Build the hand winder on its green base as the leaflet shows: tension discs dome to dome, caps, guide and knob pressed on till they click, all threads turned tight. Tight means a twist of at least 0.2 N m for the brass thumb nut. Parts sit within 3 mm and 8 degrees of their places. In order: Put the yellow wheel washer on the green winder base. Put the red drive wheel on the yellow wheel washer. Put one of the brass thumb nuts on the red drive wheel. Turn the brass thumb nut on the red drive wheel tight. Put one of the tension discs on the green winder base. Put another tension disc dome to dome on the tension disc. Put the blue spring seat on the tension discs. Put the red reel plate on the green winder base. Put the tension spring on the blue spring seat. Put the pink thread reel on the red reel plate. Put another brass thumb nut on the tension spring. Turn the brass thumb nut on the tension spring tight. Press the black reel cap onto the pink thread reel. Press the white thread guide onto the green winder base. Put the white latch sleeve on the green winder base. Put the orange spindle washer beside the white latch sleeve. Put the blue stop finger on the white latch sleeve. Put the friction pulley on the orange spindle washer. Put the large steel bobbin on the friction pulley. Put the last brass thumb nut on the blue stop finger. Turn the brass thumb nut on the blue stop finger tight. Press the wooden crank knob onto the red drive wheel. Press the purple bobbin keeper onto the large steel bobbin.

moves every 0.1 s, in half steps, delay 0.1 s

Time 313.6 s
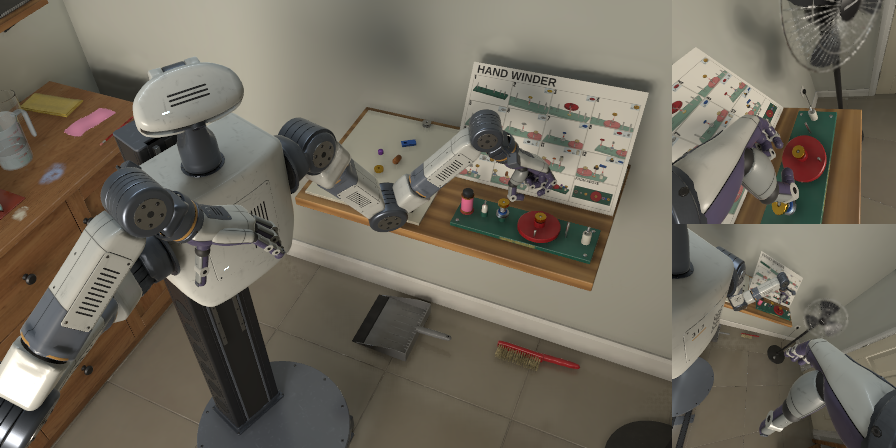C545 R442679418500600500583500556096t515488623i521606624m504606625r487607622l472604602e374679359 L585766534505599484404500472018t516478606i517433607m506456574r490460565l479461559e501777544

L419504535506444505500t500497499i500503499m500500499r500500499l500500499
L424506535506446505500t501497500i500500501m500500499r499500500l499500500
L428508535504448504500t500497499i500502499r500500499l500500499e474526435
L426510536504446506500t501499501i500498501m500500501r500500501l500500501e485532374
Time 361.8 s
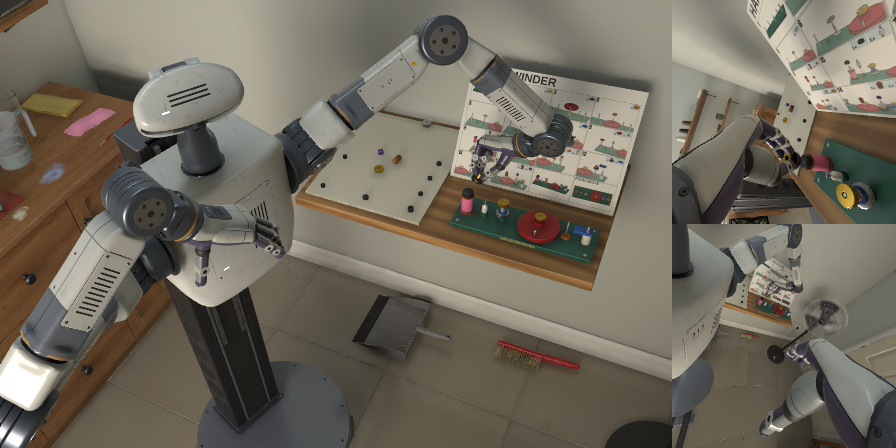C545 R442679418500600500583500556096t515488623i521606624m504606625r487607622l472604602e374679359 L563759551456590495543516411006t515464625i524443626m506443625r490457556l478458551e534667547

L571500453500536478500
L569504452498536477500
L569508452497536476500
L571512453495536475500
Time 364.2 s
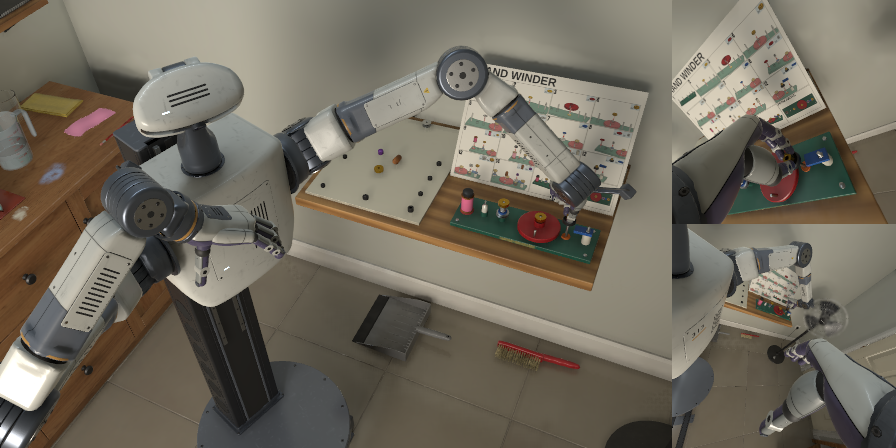C545 R442679418500600500583500556096t515488623i521606624m504606625r487607622l472604602e374679359 L608772523502600504474505404006t515464624i524443626m506443625r490457556l478458551e542673527

L500510500
L500512500
L500512500
L500512500
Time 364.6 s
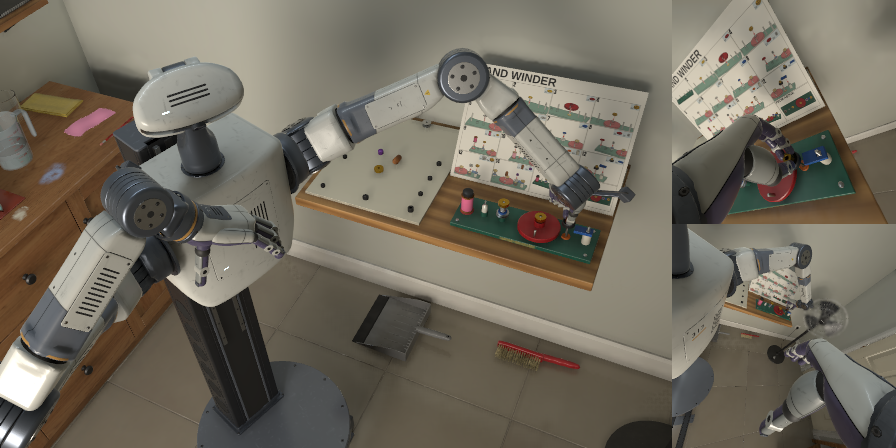C545 R442679418500600500583500556096t515488623i521606624m504606625r487607622l472604602e374679359 L608774523502600504474504404006t515464624i524443626m506443625r490457556l478458551e542674526

L500512500t500485495m500507497
L500512500
L500512500
L500512500t500489497i499506498m500505498
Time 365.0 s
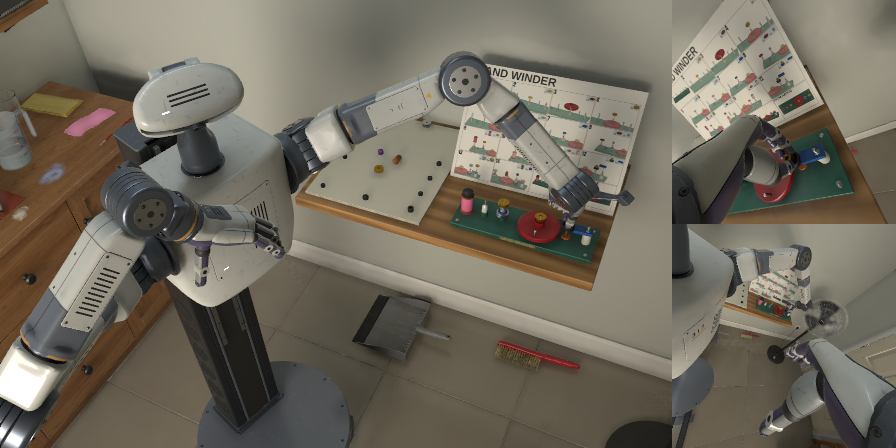C545 R442679418500600500583500556096t515488623i521606624m504606625r487607622l472604602e374679359 L608776523502600504474505404006t515464624i524443626m506443625r490457556l478458551e543676525

L500512500
L500514500
L500514500
L500512500
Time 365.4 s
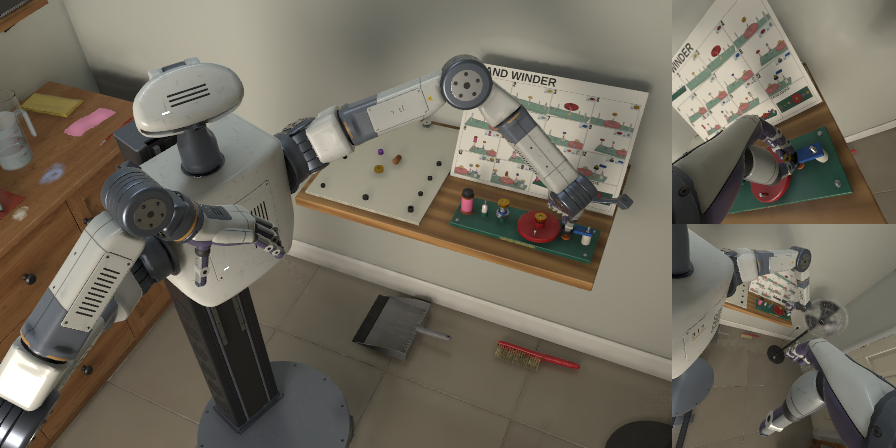C545 R442679418500600500583500556096t515488623i521606624m504606625r487607622l472604602e374679359 L608779523502600504474505404006t514464625i524443626m507443626r490457556l478458551e544678525

L500512500
L500512500
L499512502
L500510500
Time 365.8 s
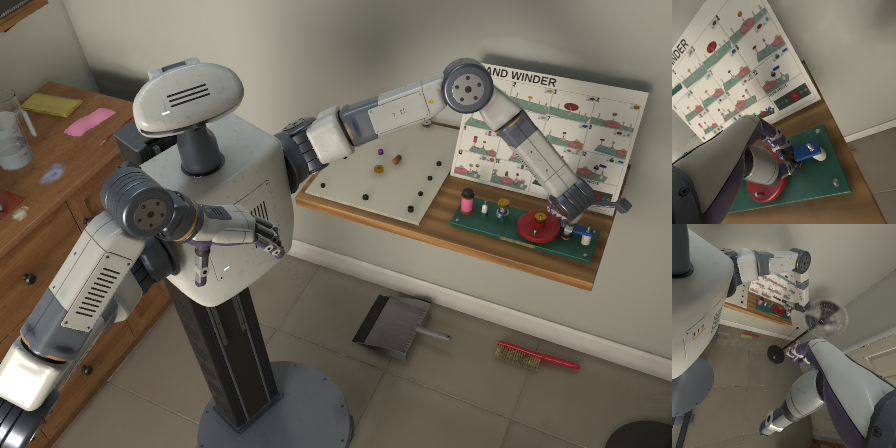C545 R442679418500600500583500556096t515488623i521606624m504606625r487607622l472604602e374679359 L608781523502600504474504404006t514464625i524443626m507443626r490457556l478458551e544679524

L500508500
Lt500494498i499503499m500503499
L500502500t501500500i500501500m500501500
Lt500502500i500498500m500498500
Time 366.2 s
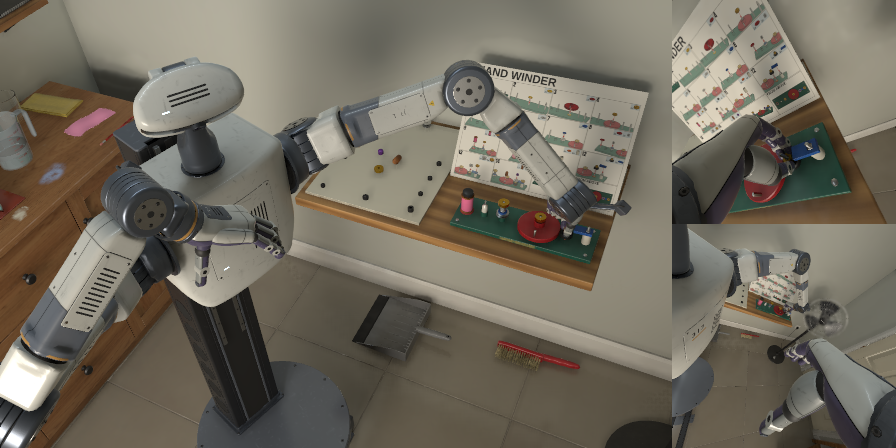C545 R442679418500600500583500556096t515488623i521606624m504606625r487607622l472604602e374679359 L608782523502600504474505404007t514465625i524443626m507442626r490457556l478458551e545680524

Lt500504500i500496500m500496500
Lt500508499i500491499m500491499r500501502l500501501
Lr500503503l501503503
Lt500504500i500496500m500496500r500501505l501502505
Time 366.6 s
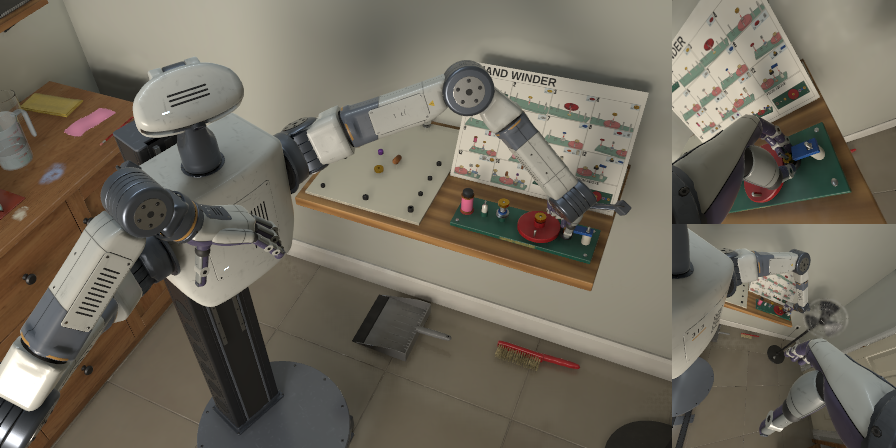C545 R442679418500600500583500556096t515488623i521606624m504606625r487607622l472604602e374679359 L608782523502600504474504404019t515470625i524436625m507436625r490458557l478459551e545680524

Lt501500500r500501503l500501504
Lt500499500r500500502l500500502
Lr500500503l500500503
Lr500499504
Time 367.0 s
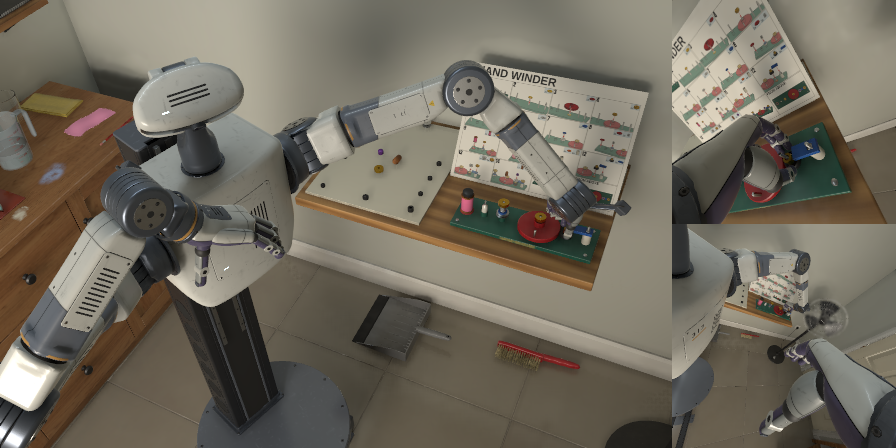C545 R442679418500600500583500556096t515488623i521606624m504606625r487607622l472604602e374679359 L608782523502600504474504404023t515472624i524434626m507434626r490459561l478461556e545680524

Ll500500503
Lr500500502
L500496500
L500480500r500501501l501500501
L500464500
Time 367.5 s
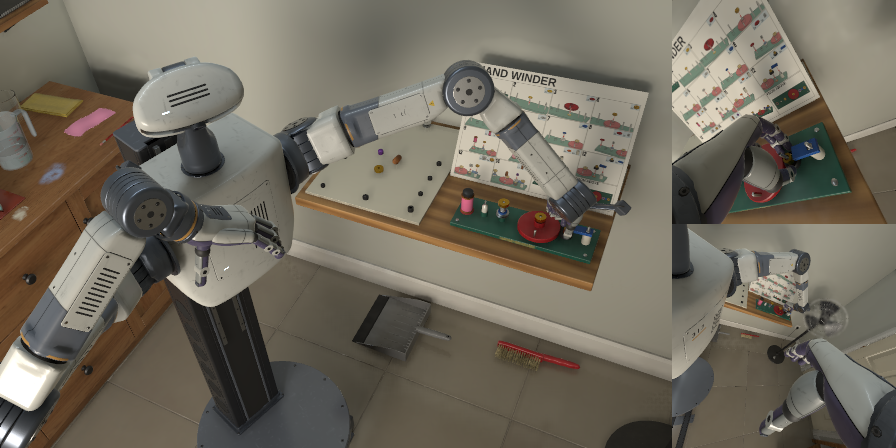C545 R442679418500600500583500556096t515488623i521606624m504606625r487607622l472604602e374679359 L608782523502600504474504404023t515472624i524434626m507434626r490459565l478461559e545680524

L500454500r500501501
L499458502
L500474500
hold
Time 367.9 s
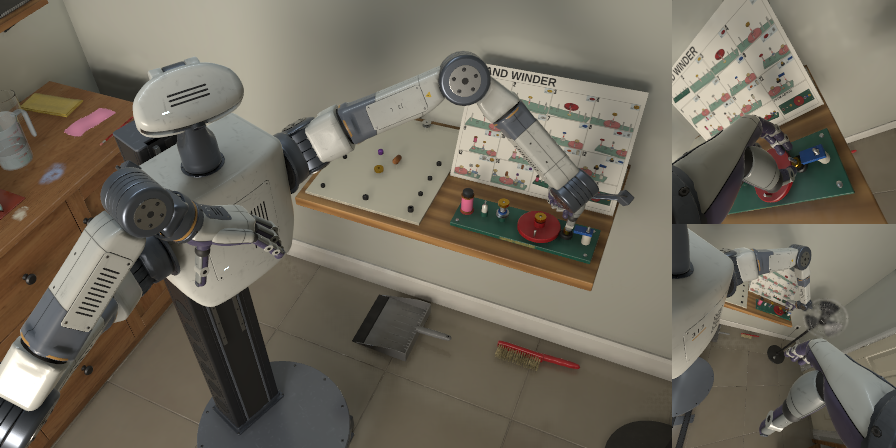C545 R442679418500600500583500556096t515488623i521606624m504606625r487607622l472604602e374679359 L608774524502600504474504404023t515472624i524434626m507434626r490460566l479461560e543675527

hold
hold
hold
Lt500501500i499498500m499501499
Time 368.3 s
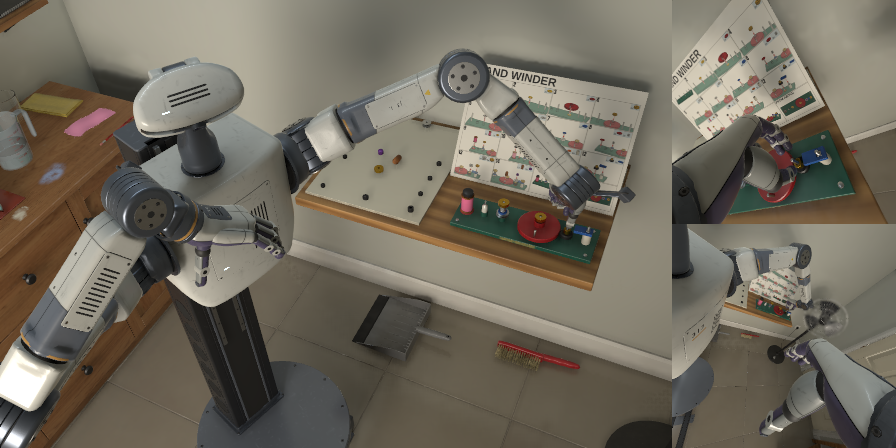C545 R442679418500600500583500556096t515488623i521606624m504606625r487607622l472604602e374679359 L608773523502600504474504404023t515472624i524434626m507434626r490460566l479461560e543675527

Lt500509502i499488502m499509494
L500500500t500523502i497474502m498521476
Lt500533500i494469500m500522459
Lt501531497i495473496m500511463
Li496485496m501501475
